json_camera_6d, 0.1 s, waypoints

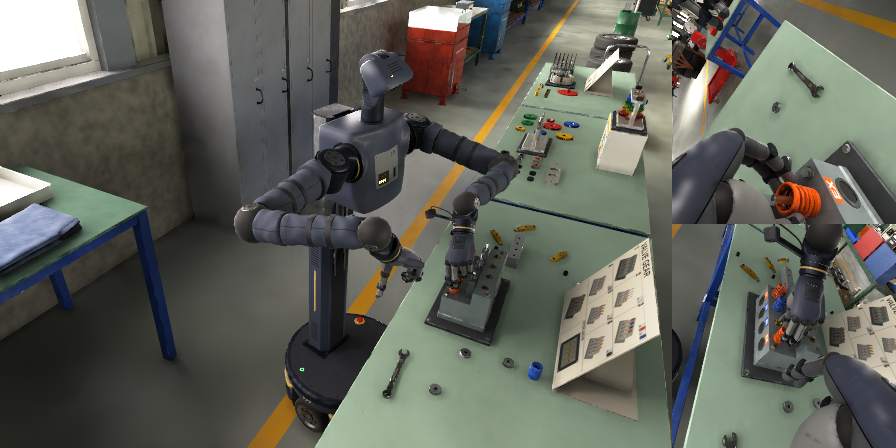R 150 147 1167, -2 85 53, 79 -31 53, 96, tips 15 -12 123, 24 105 124, 6 106 125, -10 40 69, -21 39 62. L 344 163 1363, 19 89 42, 46 -46 76, 23, tips 15 -27 124, 24 -66 125, 7 -64 125, -10 -43 56, -22 -42 51. Base. Camera 1823, 3 -85 -53
{"right": {"position": [0.150, 0.147, 1.167], "rotation": [-0.610, -0.429, 0.666, 0.792, -0.308, 0.527], "gripper": 0.096, "thumb": [0.015, -0.012, 0.123], "index": [0.024, 0.105, 0.124], "middle": [0.006, 0.106, 0.125], "ring": [-0.010, 0.040, 0.069], "little": [-0.021, 0.039, 0.062]}, "left": {"position": [0.344, 0.163, 1.363], "rotation": [-0.870, -0.048, 0.490, 0.456, -0.457, 0.764], "gripper": 0.023, "thumb": [0.015, -0.027, 0.124], "index": [0.024, -0.066, 0.125], "middle": [0.007, -0.064, 0.125], "ring": [-0.010, -0.043, 0.056], "little": [-0.022, -0.042, 0.051]}, "base": [0.000, 0.000, 0.000]}

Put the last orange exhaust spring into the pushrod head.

{"right": {"position": [0.159, 0.152, 1.167], "rotation": [-0.610, -0.429, 0.666, 0.792, -0.308, 0.527], "gripper": 0.085, "thumb": [0.015, 0.000, 0.124], "index": [0.024, 0.090, 0.125], "middle": [0.006, 0.094, 0.125], "ring": [-0.010, 0.041, 0.066], "little": [-0.021, 0.039, 0.059]}, "left": {"position": [0.344, 0.163, 1.363], "rotation": [-0.872, -0.046, 0.488, 0.453, -0.456, 0.766], "gripper": 0.008, "thumb": [0.016, -0.029, 0.124], "index": [0.024, -0.064, 0.125], "middle": [0.007, -0.063, 0.125], "ring": [-0.010, -0.043, 0.055], "little": [-0.021, -0.041, 0.052]}, "base": [0.000, 0.000, 0.000]}
